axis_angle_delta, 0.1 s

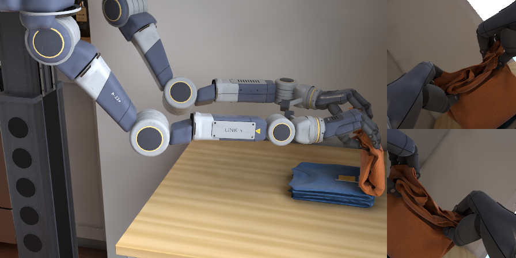R 775 32 176, 73 25 -64, 61 20 77, 5, tips 14 30 124, 21 50 125, 1 50 127, -13 48 122, -28 49 110. L 755 151 175, 72 -25 -64, -61 22 -76, 2, tips 18 -40 123, 21 -59 126, 4 -56 125, -13 -52 122, -27 -53 109. Base. Camera 700 -1314 707, -25 90 -36, 97 26 -1

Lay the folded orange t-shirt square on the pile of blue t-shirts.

right position: -1.0 -0.1 -0.4; rotation: 0.22 -0.97 0.03 0.5; gripper: 0.0; thumb: 0.4 3.1 -1.2; index: -0.1 -1.9 -0.9; middle: 0.4 -1.2 -0.7; ring: 0.0 -0.1 0.0; little: 0.0 0.0 0.0
left position: -0.8 0.0 -0.5; rotation: -0.59 -0.80 -0.07 0.7; gripper: 0.0; thumb: 0.1 -2.5 -1.2; index: -0.1 1.7 -0.7; middle: 0.0 0.6 -0.3; ring: 0.0 0.0 0.0; little: 0.0 0.0 0.0
base: 0.0 0.0 0.0
